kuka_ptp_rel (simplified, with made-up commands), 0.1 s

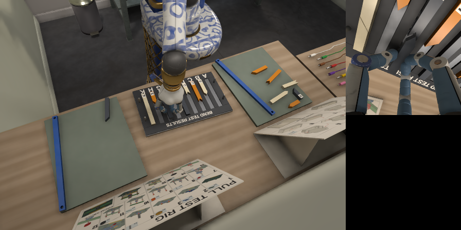R joints 43 33 13 104 -13 43 -105, 449 -255 43, 0 -4 -100, 11 99 -4, 9, tips 0 -18 145, 6 8 142, -5 8 142. Torso joints 557. Base. Camera 839 -447 751, -44 23 -87, 43 90 3

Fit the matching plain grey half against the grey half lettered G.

PTP_REL {A1 0.07, A2 0.31, A3 -0.10, A4 0.25, A5 -0.15, A6 -0.55, A7 0.00}
GRIP(0.0)
